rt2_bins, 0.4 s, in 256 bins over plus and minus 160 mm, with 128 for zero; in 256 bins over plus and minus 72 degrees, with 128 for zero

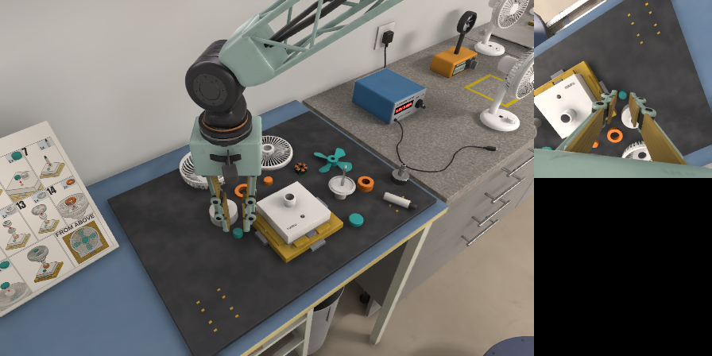R 615 -710 65, 0 0 -100, 81 -59 0, 31. Camera 850 -235 689, -40 -60 -69, -82 57 -2

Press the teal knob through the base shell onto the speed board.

0 128 128 113 128 128 128 210
